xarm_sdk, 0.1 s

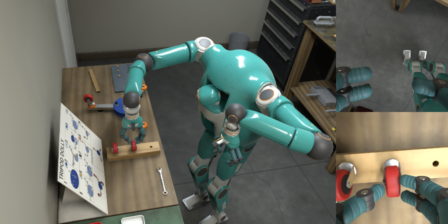R 535 -49 102, 0 1 -100, -93 36 1, 19, tips 0 -18 143, 12 18 145, -12 19 145. L 310 306 208, -1 0 -100, 0 -100 0, 46, tips 0 32 129, 12 -31 130, -12 -31 130. Base. Camera 1003 880 1187, -43 -62 -66, -84 54 5
right.set_servo_cartesian([535.0, -49.3, 102.4, 179.5, 0.7, -111.2])
right.set_gripper_position(130)
right.move_thumb(0.0, -18.1, 142.9)
right.move_index(11.5, 17.8, 145.2)
right.move_middle(-11.5, 18.7, 145.0)
left.set_servo_cartesian([310.2, 305.6, 208.3, 179.9, 0.4, -0.2])
left.set_gripper_position(310)
left.move_thumb(0.0, 32.3, 129.5)
left.move_index(11.5, -30.8, 130.3)
left.move_middle(-11.5, -30.8, 130.1)
base.move(0.0, 0.0, 0.0)

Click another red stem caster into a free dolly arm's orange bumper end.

right.set_servo_cartesian([535.3, -49.0, 93.5, 179.6, 0.7, -111.1])
right.set_gripper_position(208)
right.move_thumb(0.0, -24.8, 145.5)
right.move_index(11.5, 23.2, 146.5)
right.move_middle(-11.5, 23.2, 146.4)
left.set_servo_cartesian([310.3, 306.1, 208.5, 179.9, 0.4, -0.2])
left.set_gripper_position(309)
left.move_thumb(0.0, 31.6, 129.6)
left.move_index(11.5, -31.1, 130.3)
left.move_middle(-11.5, -30.6, 130.1)
base.move(0.0, -0.2, 0.0)
